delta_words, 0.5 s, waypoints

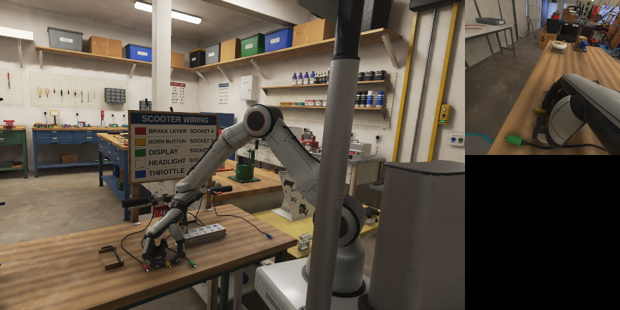R -191 524 842, 26 88 -39, -86 3 -50, 11, tips 24 43 155, 25 90 156, 9 62 105, -14 57 94, -30 55 85. Camera 522, 1 16 99, 100 -5 0

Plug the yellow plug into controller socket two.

R away 1 tipaway 0 close 8t500505500i500494501m499500500r500501499l500500500
